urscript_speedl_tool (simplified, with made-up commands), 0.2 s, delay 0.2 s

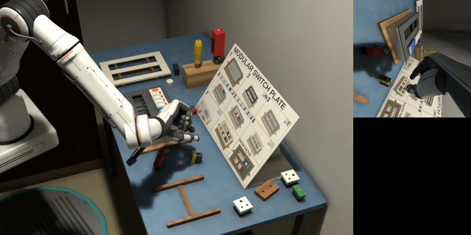R 47 1032 1048, 78 61 16, -23 4 97, 2, tips 22 59 177, 24 103 178, 7 62 105, -14 57 94, -31 56 85. Base. Camera 1155, 0 67 74, 100 1 0

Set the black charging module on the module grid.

speedl(in_tool([-0.031, 0.037, 0.012, -0.10, -0.28, -0.45]), a=5)
rq_move(254)
set_thumb([0.000, 0.000, 0.000])
set_index([-0.001, -0.006, 0.000])
set_middle([0.000, 0.000, 0.000])
set_ring([0.000, 0.000, 0.000])
set_little([0.000, 0.000, 0.000])
set_base([0.000, 0.000, 0.00])
